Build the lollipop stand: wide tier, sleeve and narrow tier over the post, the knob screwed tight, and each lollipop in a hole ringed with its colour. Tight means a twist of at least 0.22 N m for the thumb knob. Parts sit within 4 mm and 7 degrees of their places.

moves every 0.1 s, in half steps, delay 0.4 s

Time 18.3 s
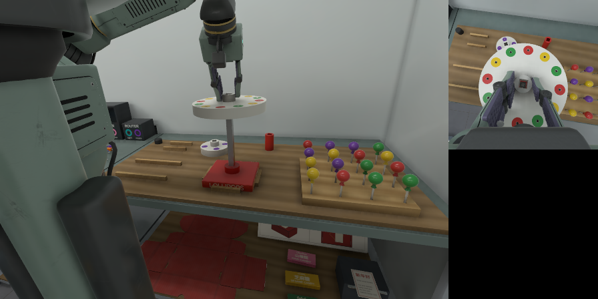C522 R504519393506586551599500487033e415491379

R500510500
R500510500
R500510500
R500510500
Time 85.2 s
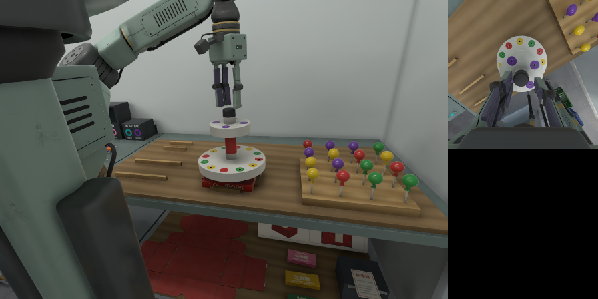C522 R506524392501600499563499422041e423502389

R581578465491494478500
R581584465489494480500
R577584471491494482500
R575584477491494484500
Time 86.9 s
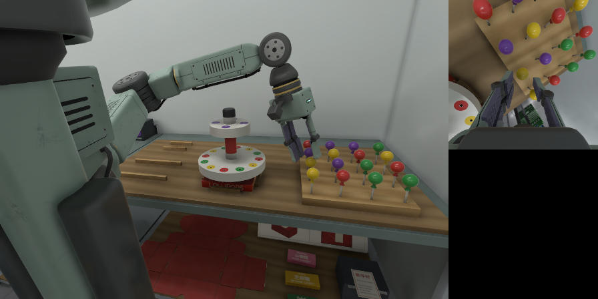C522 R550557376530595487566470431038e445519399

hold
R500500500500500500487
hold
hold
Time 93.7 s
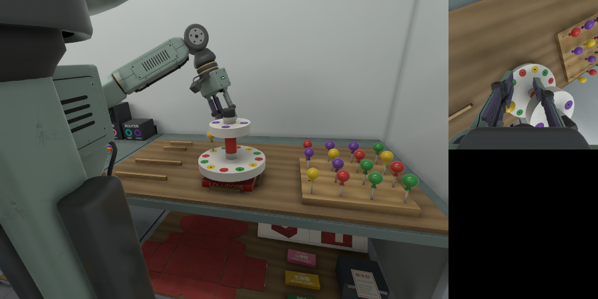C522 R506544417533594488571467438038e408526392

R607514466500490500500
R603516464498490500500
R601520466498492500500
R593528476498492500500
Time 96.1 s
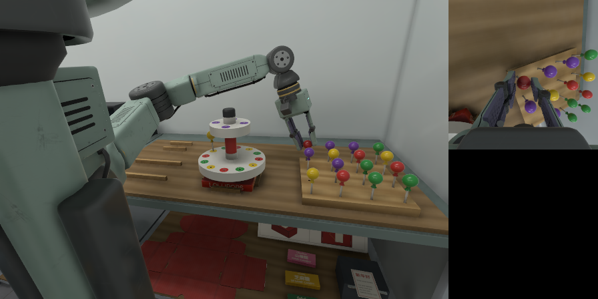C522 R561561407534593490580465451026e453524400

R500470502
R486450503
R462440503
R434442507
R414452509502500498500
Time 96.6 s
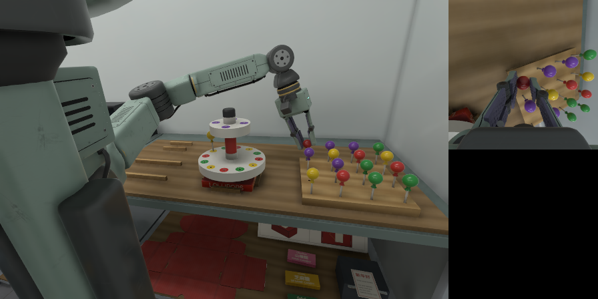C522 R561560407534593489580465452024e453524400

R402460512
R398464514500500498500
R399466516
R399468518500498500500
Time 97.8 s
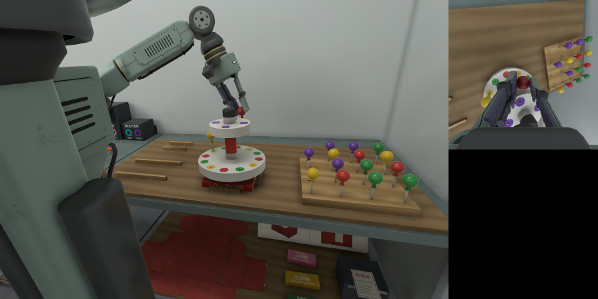C522 R510533414538592492580463453024e412518392

R434542451500500498500
R456564460500500498500e442548462
R481566475e461546475
R496552488498500500500
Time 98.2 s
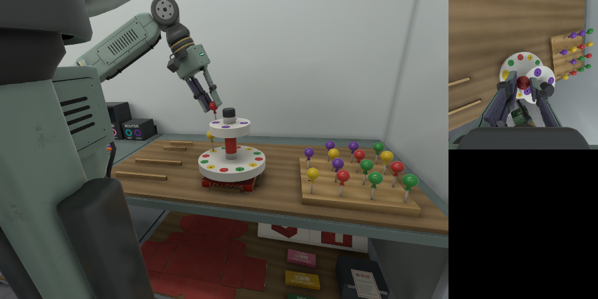C522 R490528407541591494580461454024e396520384

R502530498
R500514500
R500506500
hold
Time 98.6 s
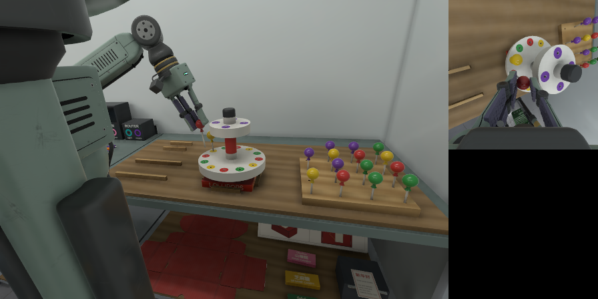C522 R482540400542591494579460454024e384530377

hold
hold
R500500498
R498504498500500498500
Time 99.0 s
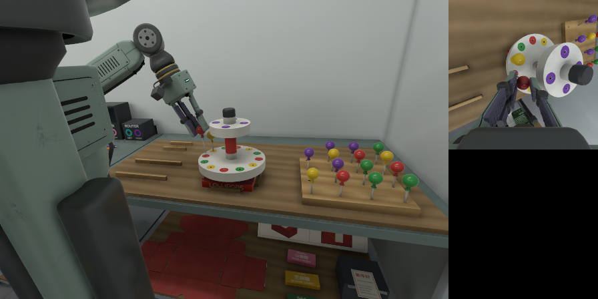C522 R482543400542591494580460454024e383533376

R498506498
R500508500
R500508500
R500510500
R500512500
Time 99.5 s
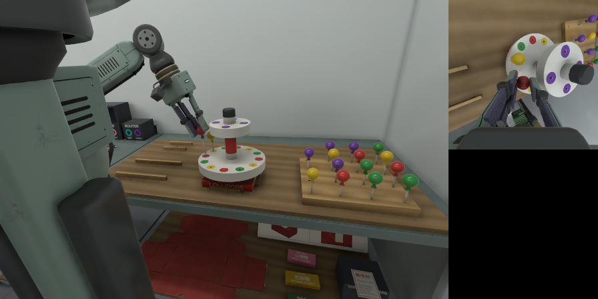C522 R482544400542590494579460454024e383533376

R500512500
R502512498
R502510498502498502500
R502510500502498504500
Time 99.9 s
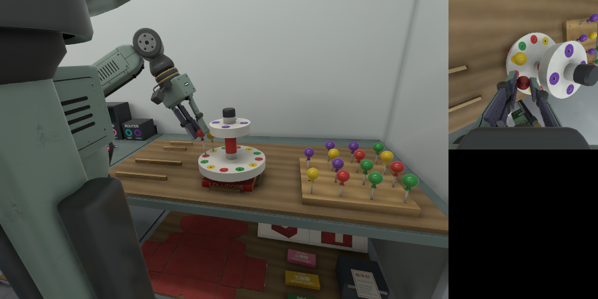C522 R482545400543590494579460454024e383535376

R502510500
R502512500
R502512500500502502500
R500508500
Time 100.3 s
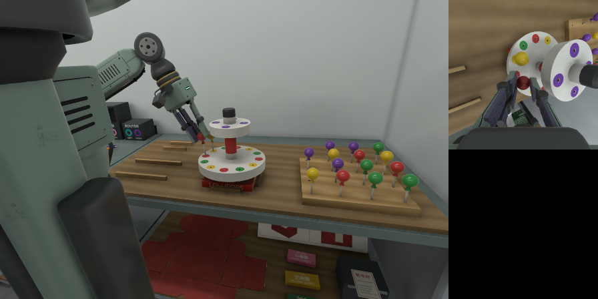C522 R482548400542591495580461455024e382536376

R500504500
hold
hold
R500502500500500500511
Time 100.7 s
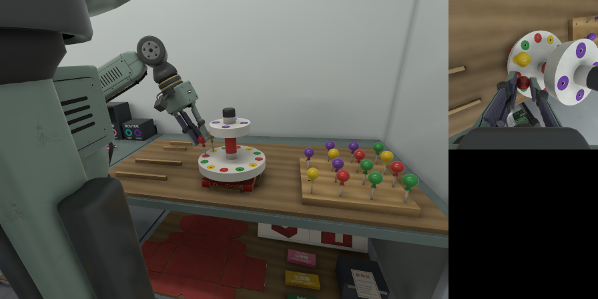C522 R483550400540591495580462454024e383536376

hold
hold
hold
R496490500
R486470501
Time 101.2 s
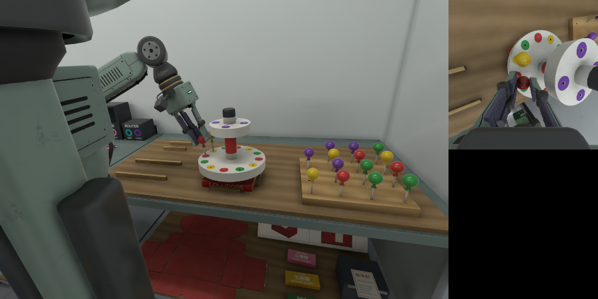C522 R483550400540591495580462454026e383536376

R483462479500498502503
R488472440498494502500
R507490412498492504500e483472477
R534504405498492504500e500464492
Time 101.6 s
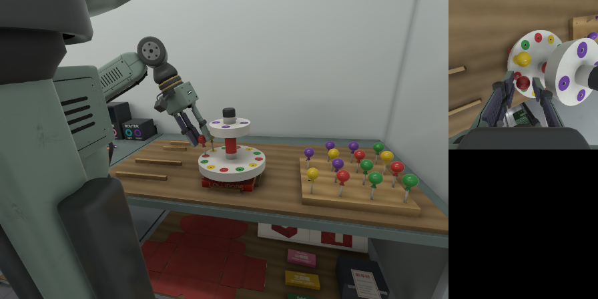C522 R482550400540591495580462454035e382536376

R565510411498494502500e525456515
R585510423496494502500e547446534
R598508436496494502500e568434543
R606506448496494502500
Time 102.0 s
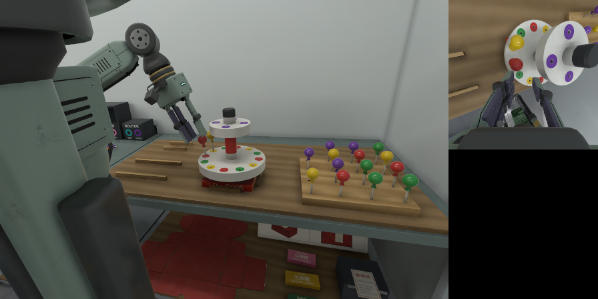C522 R480544390539592496582463457035e380532373

R610506458498494500500
R613504468498494500500
R615506478498494500500e622474557
R618506485498494500500e639508567
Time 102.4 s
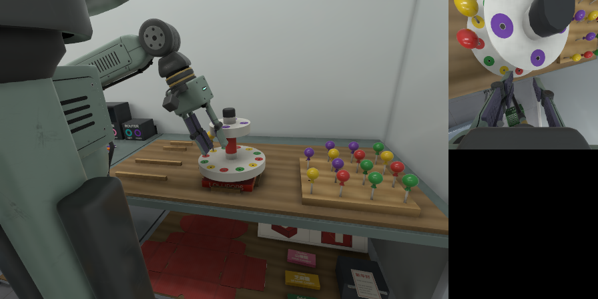C522 R496546373537593497585465462038e388520378

R618508491498496500500e636514555
R622508495500494500500e638516543
R620508497500494500500e631508525
R618508499500494500500e620496509
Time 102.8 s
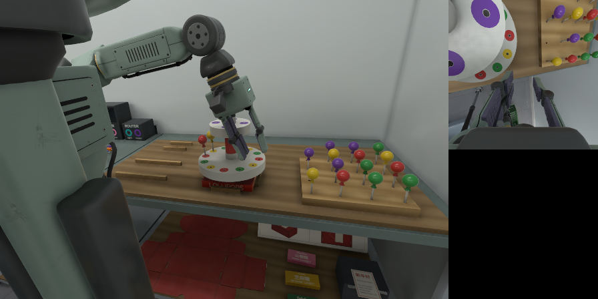C522 R518547366535594497588466466038e411508388

R620506501500494500500e618494499
R622506501500494500500e624518499
R618512505e618528495
R608520510500496500500
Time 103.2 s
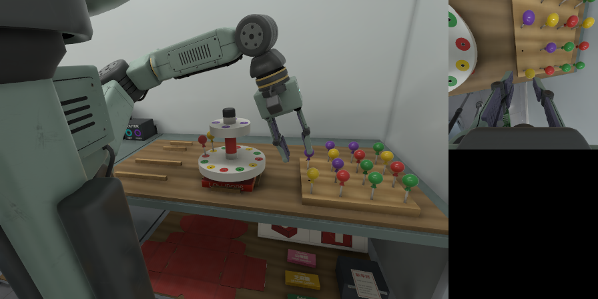C522 R542549364534594497589467469038e439511396

R587524513
R555530516
R527528517
R510516512500498498500
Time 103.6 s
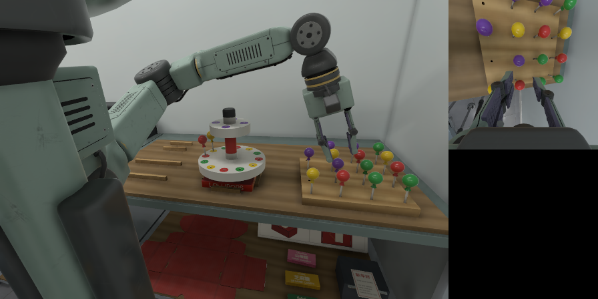C522 R567550364533594497591468473038e464513396

hold
hold
hold
R508512502
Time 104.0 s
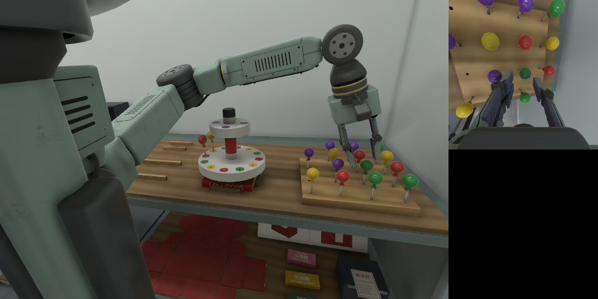C522 R579556367532595498591468474038e474516394

R514524501502502498496
R516526503
R510518506
R504508506
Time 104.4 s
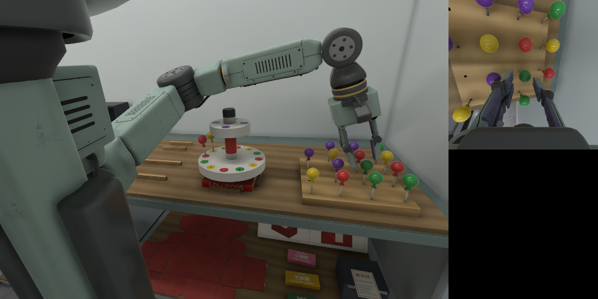C522 R580556367533594498591468475038e474516394

hold
hold
R500500500500500500487
hold
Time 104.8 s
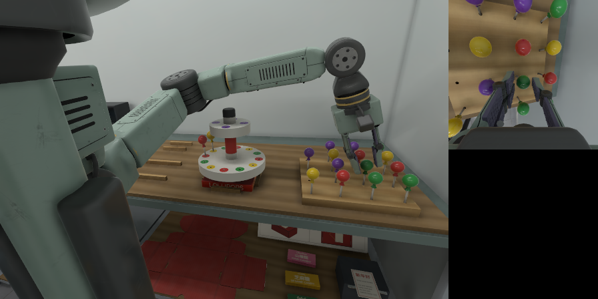C522 R582561368534594498591467474034e476518394

hold
hold
R500496500
R500478500
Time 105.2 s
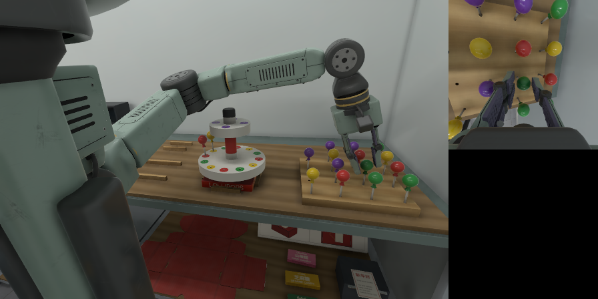C522 R582561368534594498591467474030e476519394

R496458500
R472444499500498500500
R442444498500494498500
R412450497502492498500
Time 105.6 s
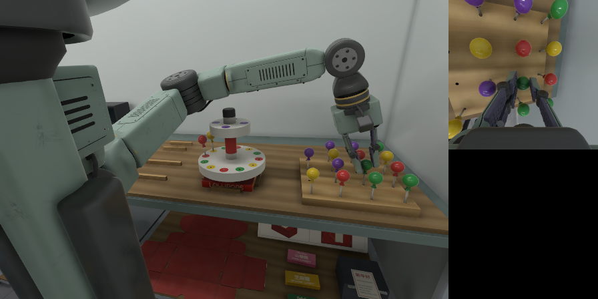C522 R582561368534594498591467474024e476519394

R398462498502492498500
R392470498500494500500
R392472500500492500500
R392470502500492500500
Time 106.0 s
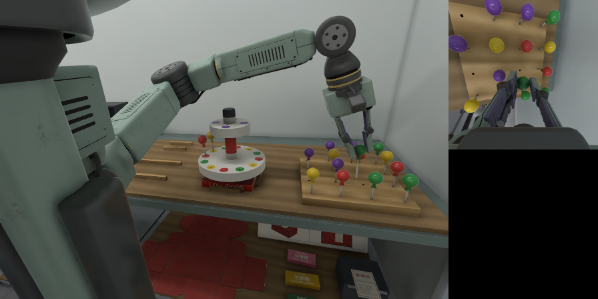C522 R574550368535594499591466476024e471514394

R392470506502492498500
R392470508502492498500
R388470510500490500500
R392472510500490500500
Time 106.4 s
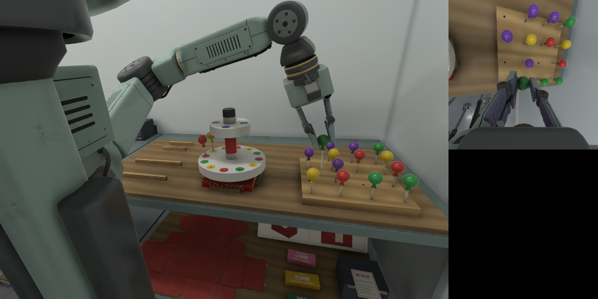C522 R552543368536593503592465481024e451510396

R392474512502490500500
R390478514502490498500
R391484518500490498500
R389490524500490498500
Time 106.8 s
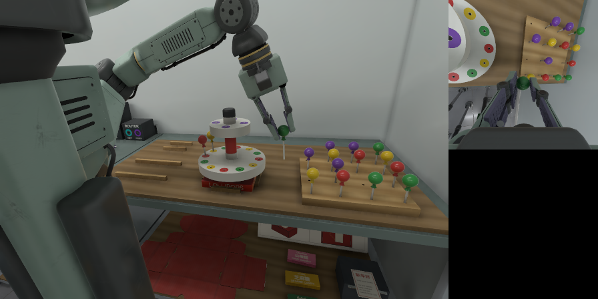C522 R530536370538592506592463486024e429510395

R391496530502490500500
R396506542502490500500
R406518552502488500500e416554451
R424534555502490500500e424542445
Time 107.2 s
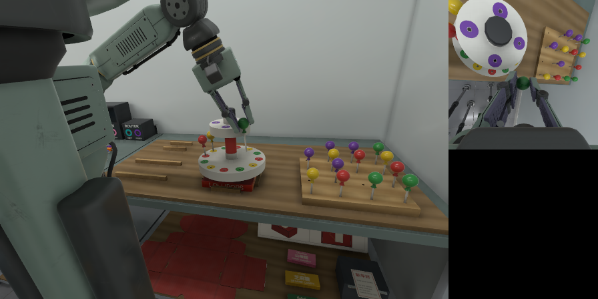C522 R508532374539591510592461492024e408516389

R444544548502492500500e442542454
R469542531e471538477
R491536514e488528492
R500522504
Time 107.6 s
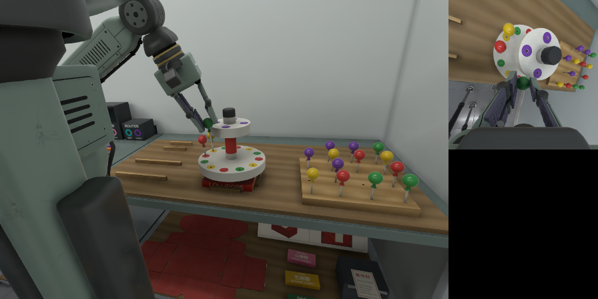C522 R487534383540591515592460499024e390527381

hold
R500502500
hold
hold
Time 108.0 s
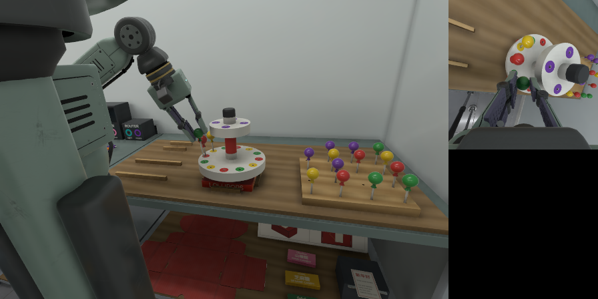C522 R482542388539591516592460500024e381535375

hold
R500504500504500498500
R500506498
R500508498504500498500
R500508500
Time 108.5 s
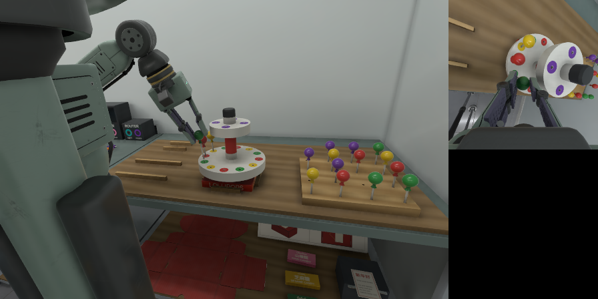C522 R482543388539591516592460501024e381535375

R500510500500500500500
R500512500
R500512500
R500512500500500502500
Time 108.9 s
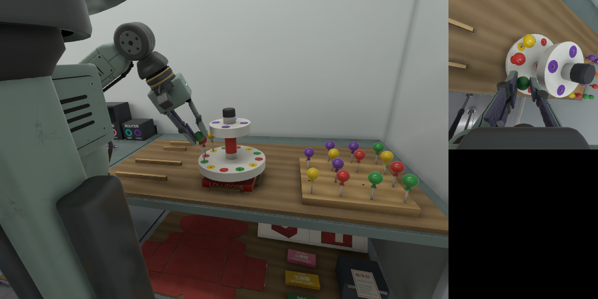C522 R482544388540590518591459500024e381537374

R502510502
R502510502498500504500
R502510500
R502512500
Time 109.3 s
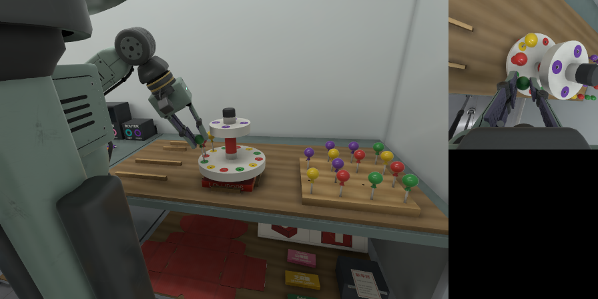C522 R482547388540590518591459500024e380538374

R502512500500500502500
R500508500
R500504500
R500502500
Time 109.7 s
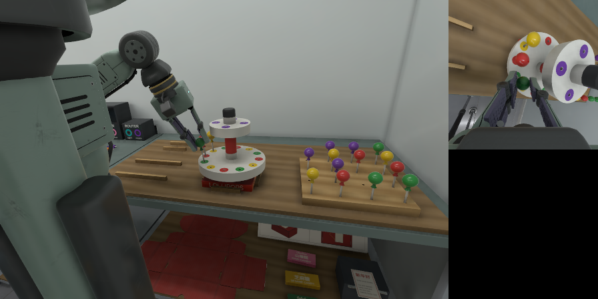C522 R482549389538591518592461500024e381538374

hold
hold
R500502500500500500511
hold
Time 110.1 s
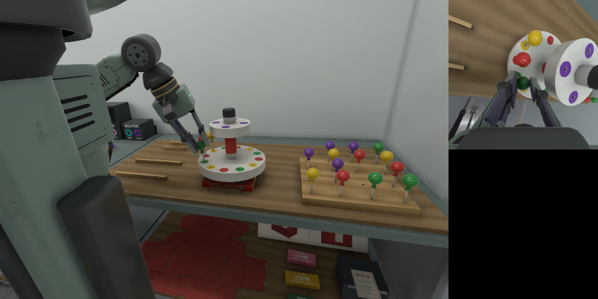C522 R483550389538591518592462500024e381539375

hold
hold
hold
hold
R496490498
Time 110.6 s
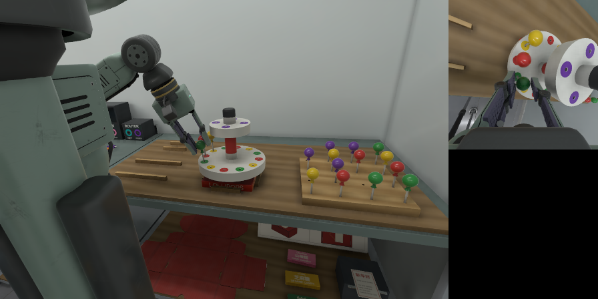C522 R483551389538591518592462500033e381539374

R488470494
R493464474498498500503
R514474445496494502500
R543490428496492504500
R571502433494492504500
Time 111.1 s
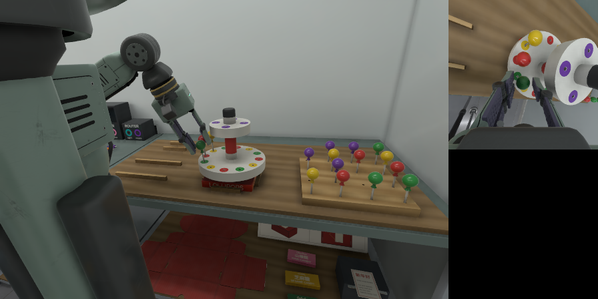C522 R482549388538591518592462500035e381539374

R594508442494492502500
R602510454494492502500
R607510460494492502500
R607508464494492502500e620440545
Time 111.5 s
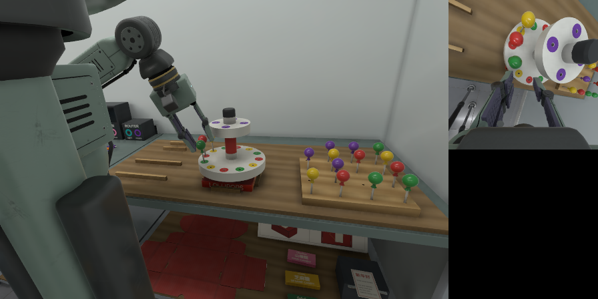C522 R487544377535592518593463505038e383530375

R609510466494492502500e634466551
R609512466494492502500e644492552
R611512464496492500500e652508546
R609512462496492500500e649510530
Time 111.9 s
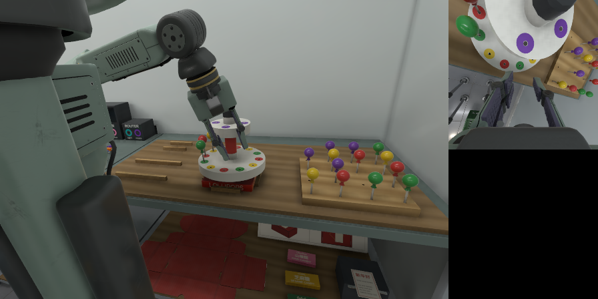C522 R507546367532594516593466512038e402512385

R603514466496492502500e639516521
R599520474496492502500e625524513
R576528491498494500500e584522505
R542534508e538522505
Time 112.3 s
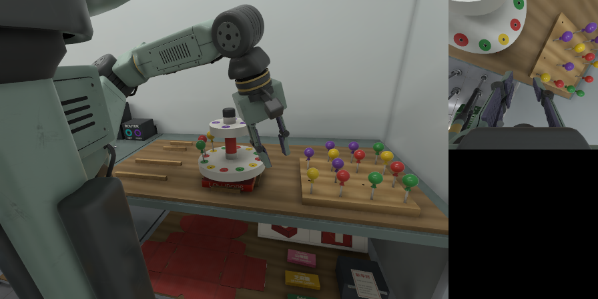C522 R529549360529595514593469518038e431508394

R513526518
R500514512
hold
hold
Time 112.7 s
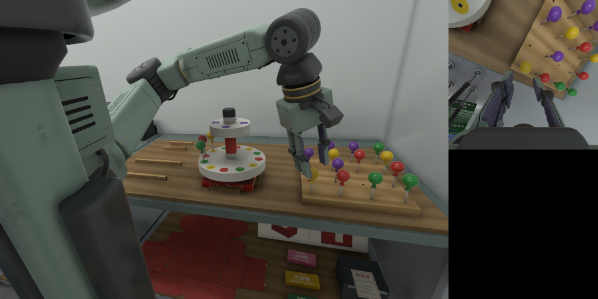C522 R547553355526596514593471524038e456511396

hold
R502514510
R503526520500500500496
R503528522
R503518516
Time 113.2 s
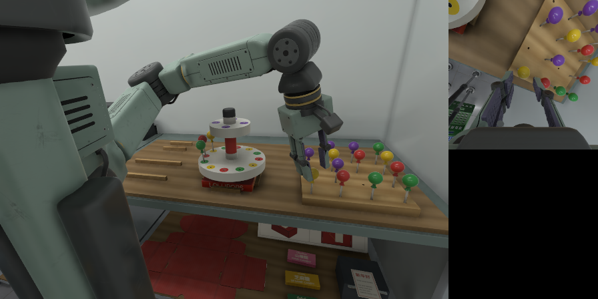C522 R547556357527595514593471524038e456514397

R500510508
hold
hold
R500500500500500500487
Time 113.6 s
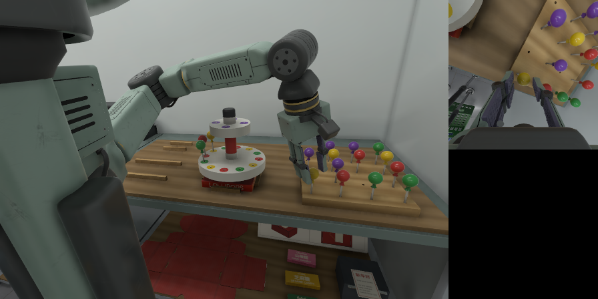C522 R548560360527595514593471523034e455516398

hold
hold
hold
R500496500
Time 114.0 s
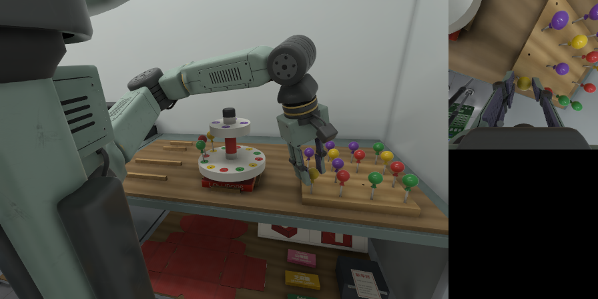C522 R548561361527595514593471524034e455517398

R500476500
R496456502
R470444505502496500500
R440444512504492498500
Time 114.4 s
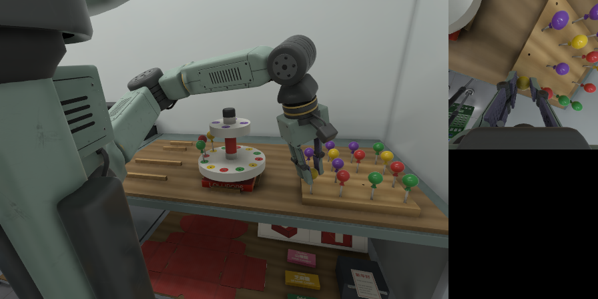C522 R548561361527595514593471524024e455517398

R413452515504488496500
R395464518504486498500
R389468520506484498500e396506490
R391470520506484498500
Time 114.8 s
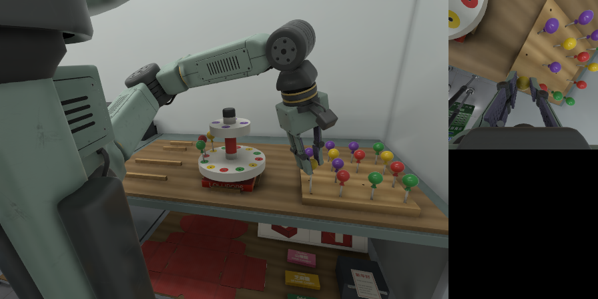C522 R546554362527595514592470524024e453513397

R391472520504484498500
R389472520506482498500
R387474524506482498500e378498447
R391480530506482500500e375500437
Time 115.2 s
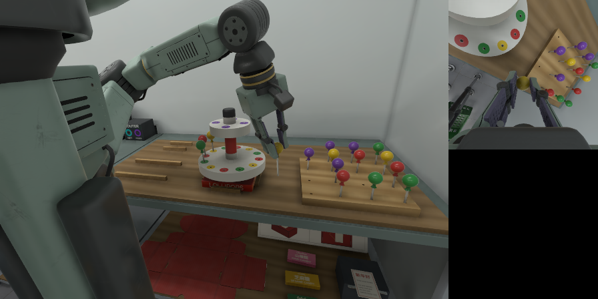C522 R526545366528594520589466532024e433512396

R405492538506484500500e385506432
R426508543504488500500e408518442
R455522532502492500500
R485530515
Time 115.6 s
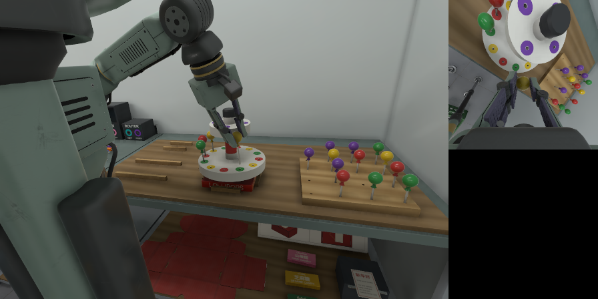C522 R503539370528592528583462540024e409514390

R500522504
R502510500
hold
hold
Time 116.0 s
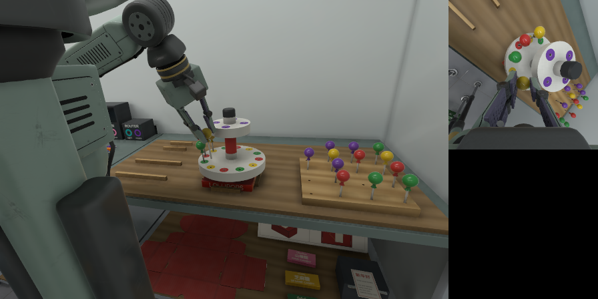C522 R488540378527591533579460546024e390518379

hold
R500502500502500502500
R500506500
R500508498502500502500
